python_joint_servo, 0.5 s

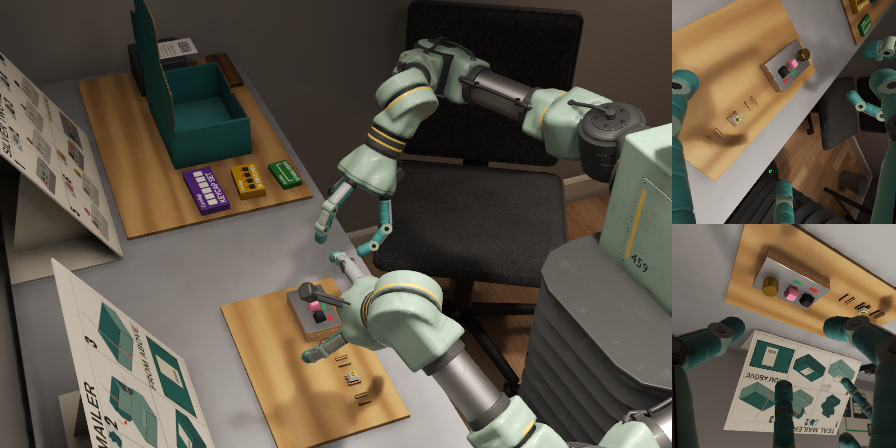R joints 73 74 -54 132 -132 96 120, 465 -316 154, 55 17 -82, -1 98 20, 73, tips 0 -45 147, 39 22 146, -39 22 147. L joints 72 7 -50 84 -125 99 -55, 521 -138 164, -4 -72 -70, -4 -70 72, 142, tips 0 82 146, 70 -41 146, -71 -41 146. Torso joints 255. Base. Camera 887 660 1040, -31 -71 -63, -92 39 0
right.servo_j([1.274, 1.293, -0.948, 2.298, -2.301, 1.668, 2.094])
right.gripper.move(0.073)
right.move_thumb(0.000, -0.045, 0.147)
right.move_index(0.039, 0.022, 0.146)
right.move_middle(-0.039, 0.022, 0.147)
left.servo_j([1.265, 0.114, -0.874, 1.470, -2.181, 1.721, -0.953])
left.gripper.move(0.142)
left.move_thumb(0.000, 0.082, 0.146)
left.move_index(0.070, -0.041, 0.146)
left.move_middle(-0.071, -0.041, 0.146)
torso.move(0.255)
base.move(0.000, 0.000, 0.000)

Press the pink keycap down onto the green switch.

finish()
